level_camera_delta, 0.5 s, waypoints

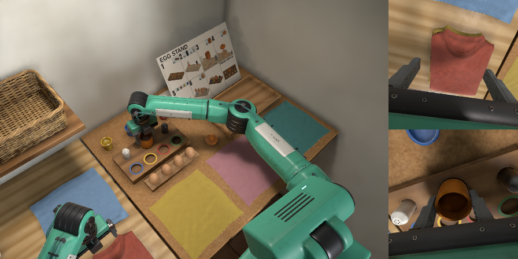R -197 1000 741, 0 100 0, 83 0 56, 55. L -280 901 268, 0 100 -1, 72 0 69, 110. Base. Camera 1070, 1 79 62, 100 -1 0

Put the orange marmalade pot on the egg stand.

R500514500500500500490 L500500500501500500500
